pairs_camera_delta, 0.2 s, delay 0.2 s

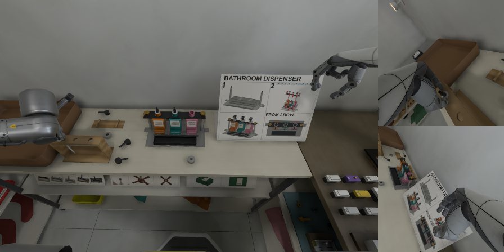R 424 -112 513, 0 63 77, -55 -64 53, 36, tips 14 24 134, 26 77 136, 7 77 135, -11 43 71. L -506 38 636, 0 63 77, 96 22 -18, 12, tips 15 -31 134, 16 -71 135, 7 -47 80, -11 -44 71. Base. Head 1 51. Camera 655, 0 -63 -78

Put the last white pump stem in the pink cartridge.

R: position x=+0 y=+0 z=+0 rotation rx=+0.0 ry=+0.0 rz=+0.0 grip=+1 thumb thumb_x=+0 thumb_y=+1 thumb_z=+0 index index_x=+0 index_y=+0 index_z=+0 middle middle_x=+1 middle_y=-1 middle_z=+0 ring ring_x=+0 ring_y=+0 ring_z=+0 | L: position x=+0 y=+2 z=+1 grip=-5 thumb thumb_x=+1 thumb_y=-4 thumb_z=+0 index index_x=+0 index_y=+3 index_z=+0 middle middle_x=+0 middle_y=+0 middle_z=+0 ring ring_x=+0 ring_y=+0 ring_z=-1 | base forward=+0 left=+0 turn_left=+0.0
